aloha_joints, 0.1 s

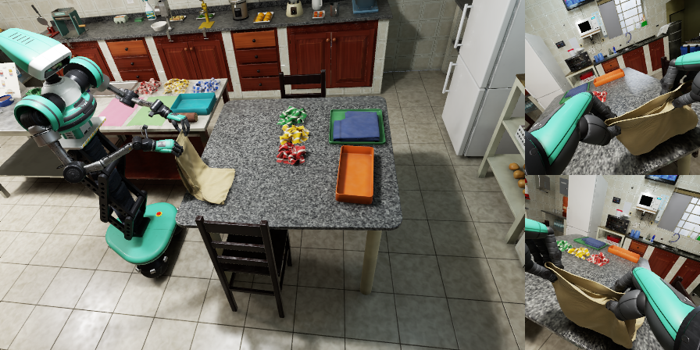R joints 16 18 -29 99 16 -45 36, 538 -35 1021, 26 43 -87, 95 5 30, 1, tips 13 40 124, 21 54 127, 4 57 125, -12 52 120, -28 51 110. L joints 17 30 -32 105 15 -46 45, 534 95 1032, 30 -34 -89, -95 1 -32, 0, tips 16 -37 125, 22 -51 126, 4 -49 125, -13 -46 122, -27 -49 110. Torso joints 439. Base. Camera 1340 -1368 2109, -19 71 -68, 98 15 -13
[0.293, 0.525, -0.556, 1.833, 0.268, -0.806, 0.782, 0.00, 0.016, -0.037, 0.125, 0.022, -0.051, 0.126, 0.004, -0.049, 0.125, -0.013, -0.046, 0.122, -0.027, -0.049, 0.110, 0.279, 0.308, -0.511, 1.723, 0.284, -0.782, 0.621, 0.01, 0.013, 0.040, 0.124, 0.021, 0.054, 0.127, 0.004, 0.057, 0.125, -0.012, 0.052, 0.120, -0.028, 0.051, 0.110, 0.439, 0.000, 0.000, 0.000]

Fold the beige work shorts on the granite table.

[0.300, 0.523, -0.558, 1.822, 0.275, -0.803, 0.778, 0.00, 0.020, -0.078, 0.102, 0.019, -0.028, 0.114, 0.005, -0.038, 0.119, -0.013, -0.046, 0.122, -0.027, -0.049, 0.110, 0.287, 0.306, -0.512, 1.712, 0.289, -0.780, 0.617, 0.00, 0.021, 0.076, 0.103, 0.019, 0.029, 0.114, 0.005, 0.047, 0.120, -0.012, 0.051, 0.119, -0.028, 0.051, 0.109, 0.439, 0.023, 0.000, -0.002]
